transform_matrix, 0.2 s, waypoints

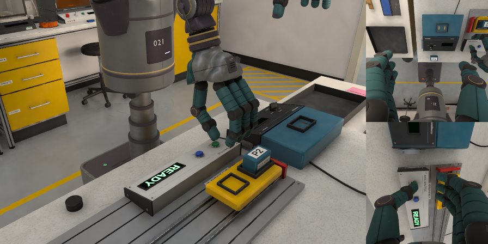R 767 -304 102, 34 0 -94, 94 0 34, 56, tips 0 -43 231, 37 41 235, 0 41 235, -37 41 235. L 751 55 396, 0 0 -100, 0 -100 0, 202, tips 0 120 232, 37 -117 234, 0 -117 234, -37 -117 234. Camera 1235 -946 558, -62 63 -47, 72 70 -1
right matrix: 0.001 0.940 0.341 0.767 1.000 -0.001 0.000 -0.304 0.000 0.341 -0.940 0.102; gripper: 0.056; thumb: 0.000 -0.043 0.231; index: 0.037 0.041 0.235; middle: 0.000 0.041 0.235; ring: -0.037 0.041 0.235
left matrix: 1.000 -0.001 -0.002 0.751 -0.001 -1.000 0.002 0.055 -0.002 -0.002 -1.000 0.396; gripper: 0.202; thumb: 0.000 0.120 0.232; index: 0.037 -0.117 0.234; middle: 0.000 -0.117 0.234; ring: -0.037 -0.117 0.234

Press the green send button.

right matrix: 0.001 0.940 0.342 0.768 1.000 -0.001 0.000 -0.305 0.000 0.342 -0.940 0.097; middle: 0.000 0.040 0.235
left matrix: 1.000 -0.001 -0.001 0.751 -0.001 -1.000 0.001 0.055 -0.001 -0.001 -1.000 0.396
